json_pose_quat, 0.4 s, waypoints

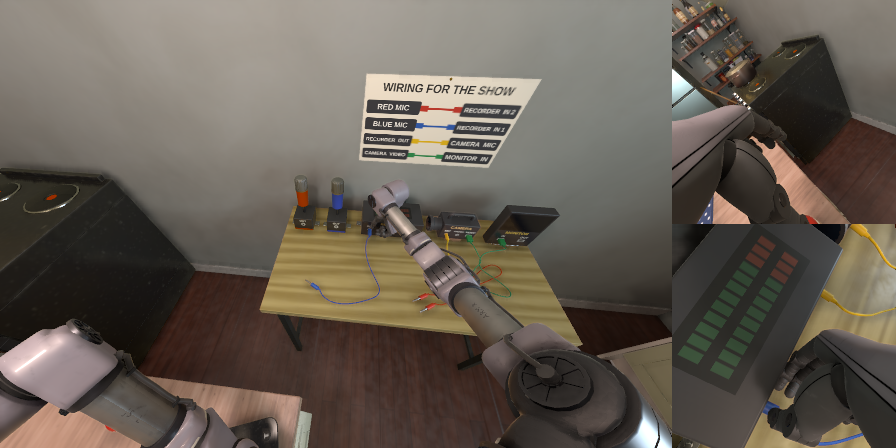R 514 -596 68, 53 32 -79, -67 -40 -62, 20, tips 15 30 123, 22 65 125, 5 65 125, -11 40 66, -27 38 59. L 586 204 310, 9 -4 -100, -93 -36 -7, 96, tips 15 12 123, 26 -105 124, 5 -106 125, -16 -106 122, -40 -102 103. Base. Head -46 49. Camera 215 -56 780, 46 -47 -75, -72 -70 0
{"right": {"position": [0.514, -0.596, 0.068], "rotation": [0.285, -0.822, 0.466, -0.160], "gripper": 0.020, "thumb": [0.015, 0.030, 0.123], "index": [0.022, 0.065, 0.125], "middle": [0.005, 0.065, 0.125], "ring": [-0.011, 0.040, 0.066], "little": [-0.027, 0.038, 0.059]}, "left": {"position": [0.586, 0.204, 0.310], "rotation": [0.008, -0.822, 0.567, -0.048], "gripper": 0.096, "thumb": [0.015, 0.012, 0.123], "index": [0.026, -0.105, 0.124], "middle": [0.005, -0.106, 0.125], "ring": [-0.016, -0.106, 0.122], "little": [-0.040, -0.102, 0.103]}, "base": [0.000, 0.000, 0.000], "head": [-0.797, 0.852]}

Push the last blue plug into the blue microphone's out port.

{"right": {"position": [0.486, -0.563, 0.095], "rotation": [0.241, -0.881, 0.381, -0.142], "gripper": 0.026, "thumb": [0.015, 0.026, 0.124], "index": [0.022, 0.068, 0.125], "middle": [0.005, 0.067, 0.126]}}
